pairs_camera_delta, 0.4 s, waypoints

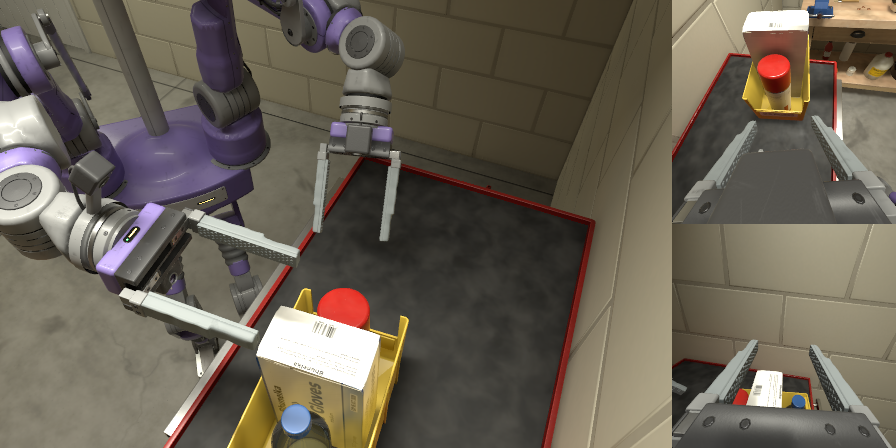R -60 59 431, 94 29 -18, -34 71 -61, 75. L 21 5 681, -11 99 8, -98 -12 15, 80. Camera 699, -3 -66 -75

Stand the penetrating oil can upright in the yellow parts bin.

R: position x=+0 y=+0 z=+0 rotation rx=+0.4 ry=-0.4 rz=-0.2 | L: position x=+1 y=-21 z=+10 rotation rx=+0.2 ry=-0.2 rz=-0.1 grip=-1
